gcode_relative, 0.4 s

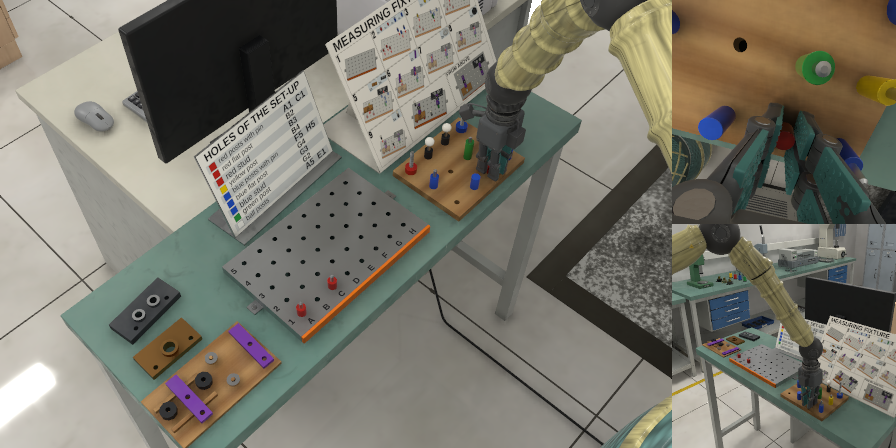R 756 -546 37, 0 -1 -100, 10 -99 1, 14. Camera 136 357 1212, 48 -38 -79, -64 -77 -3

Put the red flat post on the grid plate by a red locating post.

G91 G1 X0.2 Y-0.7 Z7.1 A0.0 B0.0 C0.0 S0.3
